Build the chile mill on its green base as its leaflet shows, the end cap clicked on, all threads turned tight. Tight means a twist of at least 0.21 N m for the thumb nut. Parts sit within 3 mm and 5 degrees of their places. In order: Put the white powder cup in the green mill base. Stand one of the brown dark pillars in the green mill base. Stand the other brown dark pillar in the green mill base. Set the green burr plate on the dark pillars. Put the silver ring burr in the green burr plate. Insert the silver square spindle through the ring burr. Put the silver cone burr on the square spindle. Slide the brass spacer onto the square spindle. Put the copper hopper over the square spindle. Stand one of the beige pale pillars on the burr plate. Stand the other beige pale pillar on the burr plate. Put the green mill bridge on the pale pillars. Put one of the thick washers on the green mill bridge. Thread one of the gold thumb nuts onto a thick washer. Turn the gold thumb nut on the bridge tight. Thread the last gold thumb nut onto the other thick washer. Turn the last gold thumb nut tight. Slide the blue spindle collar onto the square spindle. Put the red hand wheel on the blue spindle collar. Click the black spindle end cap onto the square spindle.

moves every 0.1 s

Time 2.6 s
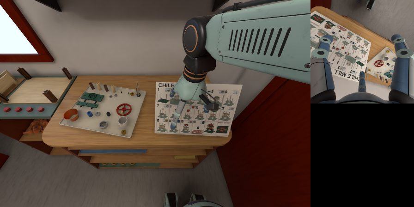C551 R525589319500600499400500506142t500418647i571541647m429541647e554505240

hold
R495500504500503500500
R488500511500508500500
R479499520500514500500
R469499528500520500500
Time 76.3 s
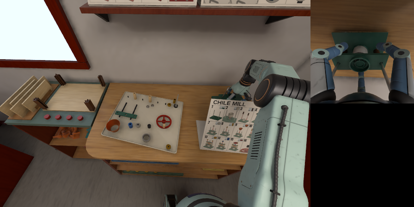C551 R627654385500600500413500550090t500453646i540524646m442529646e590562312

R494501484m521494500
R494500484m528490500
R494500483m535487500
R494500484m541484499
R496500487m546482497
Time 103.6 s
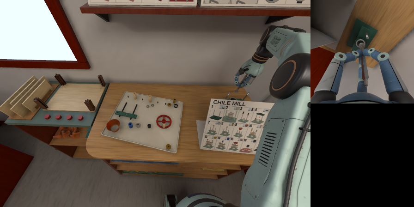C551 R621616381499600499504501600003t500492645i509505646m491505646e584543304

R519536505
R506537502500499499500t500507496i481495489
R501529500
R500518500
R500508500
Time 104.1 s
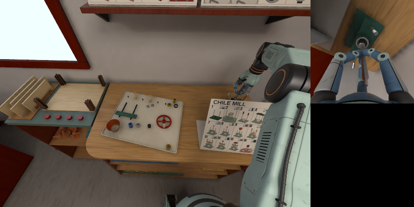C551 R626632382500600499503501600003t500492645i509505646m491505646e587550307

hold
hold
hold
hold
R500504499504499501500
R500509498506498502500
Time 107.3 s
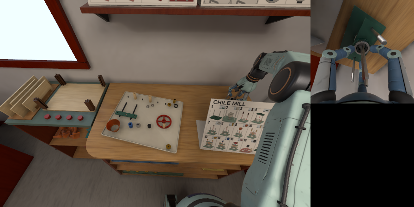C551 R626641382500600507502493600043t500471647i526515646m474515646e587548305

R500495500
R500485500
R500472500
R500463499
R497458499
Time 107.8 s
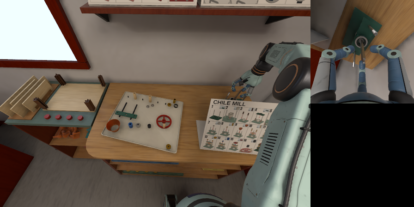C551 R626627382500600507502493600044t500470646i526515646m474515646e586544303

R492457499
R478469497500501500500
R458489495499502500500
R444504494499503500500
R441513493
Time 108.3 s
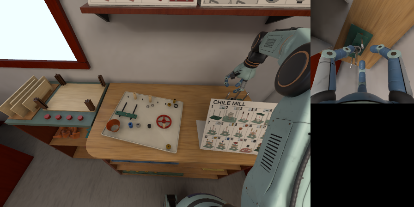C551 R606619379501600506505493600044t500470646i526515646m474515646e577533298

R442517493499502501500
R443518493499503501500
R443518493499503501500
R442518493499502501500
R443517493499502501500
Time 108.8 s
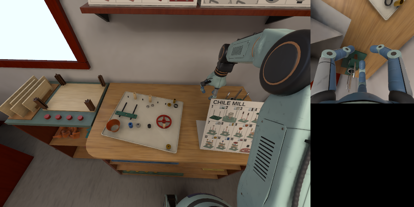C551 R575629375500600505510495599044t500470646i526515646m474515646e563527295

R443518493499502501500
R443518492499502501500
R444517491499502501500
R444517490500502501500
R443518489500503500500
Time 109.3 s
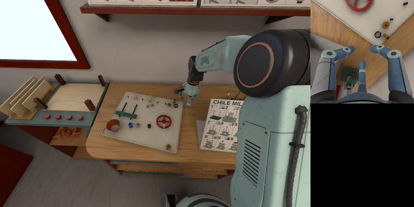C551 R543638370500600504514496599044t500470646i526515646m474515646e550527295

R444518489499503500500
R443518488499502501500
R444518486499502501500
R445517485499502501500
R445517484499502501500
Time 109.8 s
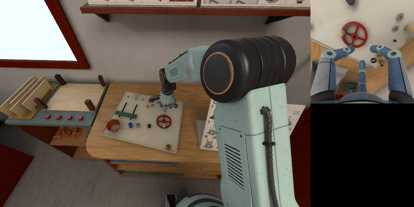C551 R512648362501600502519498598044t500470646i526515646m474515646e536530297

R445517483499502501500
R445518481499503501500
R446518481
R449517481500502501500
R452515482500502501500
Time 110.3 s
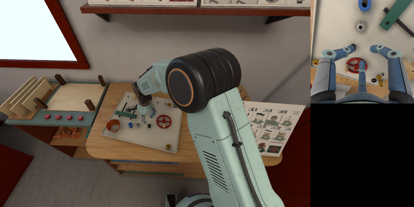C551 R483658352501600501523499597044t500470646i526515646m474515646e521536298

R460513486499502501500
R472511490
R484507494
hold
R499500500
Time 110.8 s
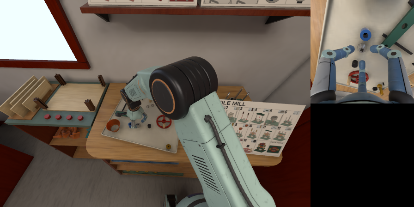C551 R472662348500600500524500597044t500470646i526515646m474515646e513541297

hold
hold
R501508500500501500500
R501517500
R501520500
R500516500
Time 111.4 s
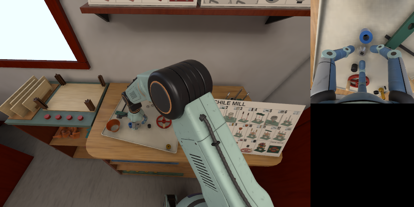C551 R473667348500600500525500597044t500470646i526515646m474515646e512544299

R500510500
hold
R500501500
hold
Rt500505500i496498500m505498500
Rt500502500i498499500m502499500
Rt500506498i493496498m507496498
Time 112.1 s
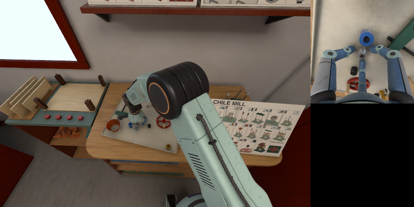C551 R473670348500600500525500597040t500472647i524514646m475515646e511545300

Rt500510496i488493495m513492495
Rt500511496i487493494m514492494
Rt500508498i490494496m510494496
hold
hold
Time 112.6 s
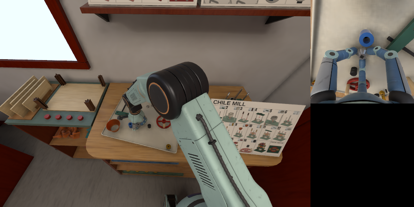C551 R473670348500600500525500597027t500478645i518511644m482511644e511545300

hold
R500498500t500507497
R500497500
R500494500
R500492500
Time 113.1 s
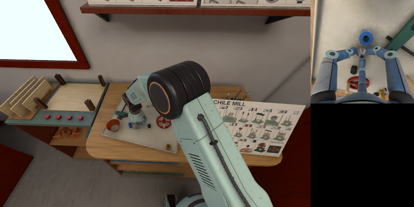C551 R473668348500600500525500597027t500478645i518511644m482511644e511544300

R500490500
R500490499
R500494499
R500498500
hold
hold
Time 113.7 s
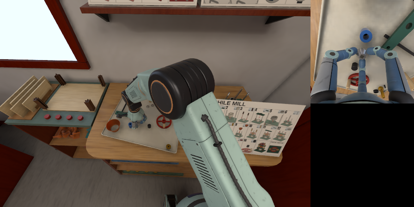C551 R473665348500600500525500597027t500478645i518511644m482511644e512542298

R506492502
R514484505500499500500
R528480510500498500500
R542481515500498500500
R551481519500498500500
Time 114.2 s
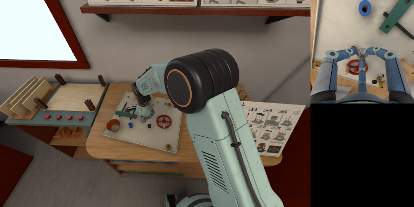C551 R484657352500600500523500597027t500478645i518511644m482511644e520536298

R555481520500497499500
R555481520499497499500
R554482519499497500500
R556483519500497500500
R557482517500497499500
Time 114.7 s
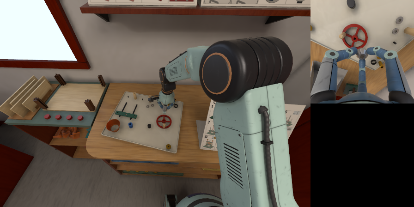C551 R517646364499600499517501599027t500478645i518511644m482511644e536531298

R557482515500497499500
R556482515
R557482513500498499500
R557482512500497499500
R557482511500497500500
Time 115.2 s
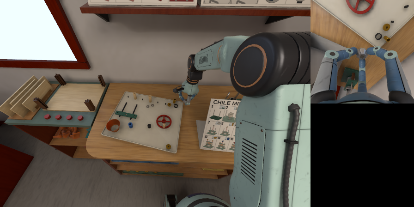C551 R549636371499600499512501599027t500478645i518511644m482511644e550528297

R558482511499497500500
R557482510499497499500
R558482509500497499500
R558482508500498499500
R557483508500498499500i493494497m508495497
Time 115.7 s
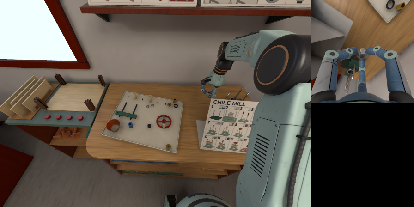C551 R580626377499600499507502600027t500478645i518511644m482511644e563530298

R558483508500497500500
R557482508500497500500
R557482507500497499500
R557483507500497499500
R553484507500498500500
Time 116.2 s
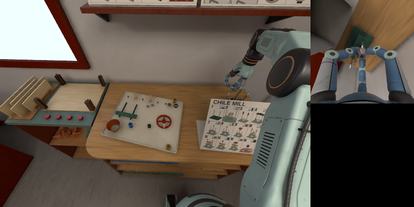C551 R612617381499600498501502600027t500478645i519510645m482511645e578538302

R548486506500498500500
R537490505
R524494504500499499500
R511497502
Ri491495496
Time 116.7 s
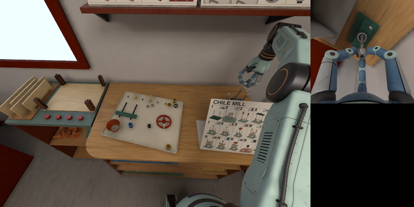C551 R626613383499600498499502600027t500478645i519510645m482511645e587549306

hold
R500500500
R500501500
R500505500499503501500
R501510500499506501500
